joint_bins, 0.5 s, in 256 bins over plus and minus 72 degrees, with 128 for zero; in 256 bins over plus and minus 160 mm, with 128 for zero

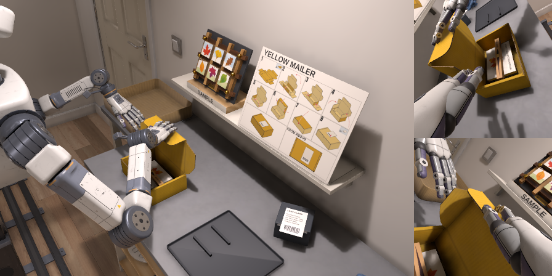R joints 29 34 -49 115 24 -52 24, 527 -38 995, 27 20 -94, 75 57 34, 32, tips 55 104 74, 28 146 92, 4 155 100, -18 146 97, -40 123 85. L joints 22 34 -16 104 64 -89 -43, 497 215 976, -1 5 -100, -35 93 5, 29, tips 56 -104 75, 28 -143 97, 1 -153 102, -17 -144 97, -40 -122 85. Torso joints 820. Base. Camera -53 -1118 1899, 49 65 -58, 79 -61 -1

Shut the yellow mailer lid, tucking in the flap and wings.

128 128 128 128 128 128 128 47 128 128 128 127 126 130 129 127 128 128 129 128 128 128 128 121 117 121 147 97 132 170 76 128 128 128 128 128 128 131 128 127 128 128 128 128 128 128 128 128 128 128
